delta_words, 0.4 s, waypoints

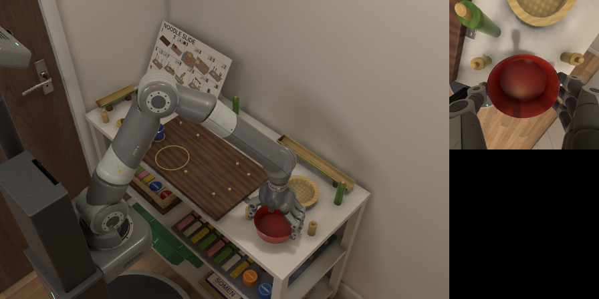R 161 1282 934, 3 100 -1, 92 -3 -39, 133, tips 0 -80 176, 30 70 178, 0 76 178, -30 69 178. Base. Camera 1371, 0 71 70, 100 0 0

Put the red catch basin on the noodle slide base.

R right 1 up 24 close 15t500517503i500493501m500487502r500493501 B500500500
